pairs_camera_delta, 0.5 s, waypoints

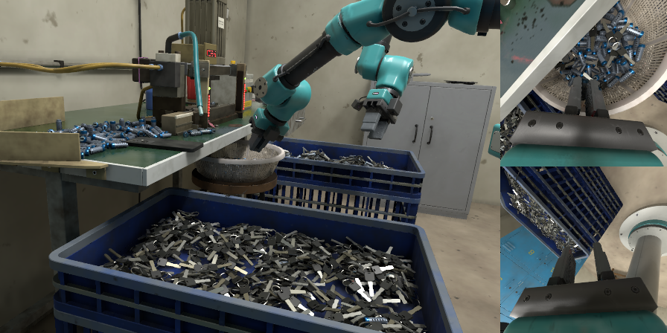R 327 -95 996, -42 89 -20, 66 45 61, 32. L 16 -65 1076, -48 67 56, 86 25 45, 11. Camera 926, 5 -97 -26

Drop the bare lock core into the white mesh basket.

R: rotation rx=+0.0 ry=-0.1 rz=-0.1 | L: position x=+10 y=-3 z=+36 rotation rx=-1.9 ry=+5.6 rz=+0.9 grip=-11
